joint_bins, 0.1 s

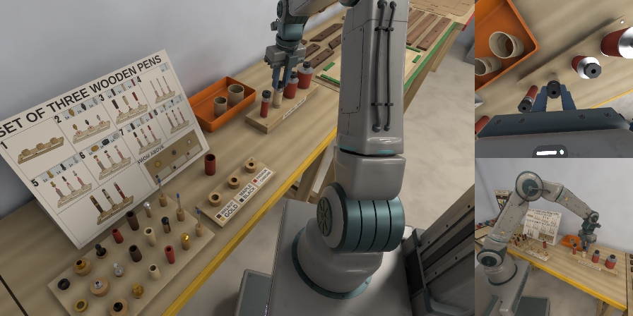R joints 74 33 6 92 -4 55 -14, 249 -513 979, 0 0 -100, -79 -61 0, 25. Torso joints 524. Base. Camera 217 312 1495, 12 -67 -73, -97 -23 5

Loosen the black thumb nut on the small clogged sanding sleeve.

135 129 137 128 122 129 89 0 128 128 128 128
